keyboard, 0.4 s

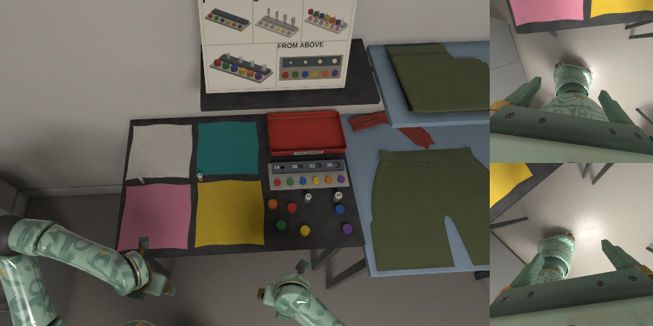R 106 977 79, 0 100 0, 97 0 -26, 110. L -248 954 121, 0 100 0, 97 0 -26, 110. Base. Camera 1197, 0 89 46, 100 0 0

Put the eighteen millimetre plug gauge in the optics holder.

B 26 -20 0.0
